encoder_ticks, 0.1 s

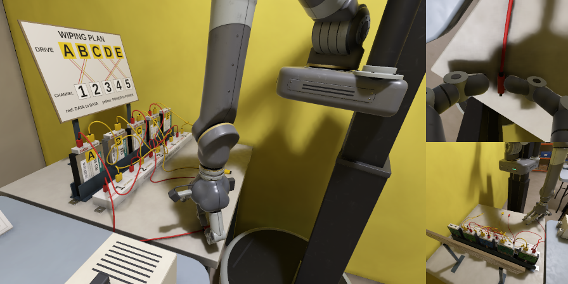R joints -74 63 -1 115 3 3 100, 190 397 14, 2 -1 -100, 85 -52 2, 17, tips 0 -21 158, 30 125 157, 0 19 160, -30 124 157. Torso joints 863. Base. Camera -54 755 454, 52 -76 -39, -80 -59 8
1205,2761,2031,3354,2080,2086,3190,17,0,-21,158,30,125,157,0,19,160,-30,124,157,863,0,0,2048

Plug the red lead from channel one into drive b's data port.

1199,2759,2031,3353,2083,2088,3192,17,0,-21,157,30,125,156,0,18,160,-30,125,157,863,0,0,2048
